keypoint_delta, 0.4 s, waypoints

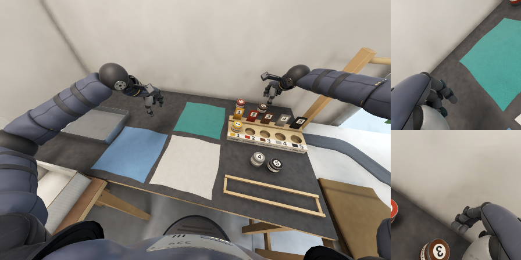R 383 425 572, 1 100 5, 23 -5 97, 63, tips 15 8 124, 24 86 125, 6 86 126, -10 40 66, -21 39 60. L -171 379 440, 0 100 0, -40 0 -92, 34, tips 15 -13 125, 15 -81 125, 6 -44 74, -10 -40 66, -22 -39 59. Base. Head 5 50. Camera 1392, 0 77 64, 100 0 0

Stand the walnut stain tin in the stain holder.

R500511506498500494503500502t500499500i500501500m500501500r500500500l500500500 L500500500498500496502500504t500500500i500500500m500500500r500500500l500500500 B500500501 E501500
